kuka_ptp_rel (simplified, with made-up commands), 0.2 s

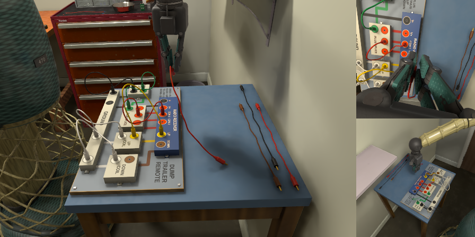R joints 131 30 58 108 121 71 -31, 673 -51 211, 0 2 -100, 100 8 1, 10. Torso joints 513. Camera 850 -690 493, -21 79 -58, 97 23 -3

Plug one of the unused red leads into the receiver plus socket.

PTP_REL {A1 0.57, A2 -7.47, A3 -2.23, A4 1.49, A5 -2.33, A6 2.42, A7 5.88}
GRIP(0.1)
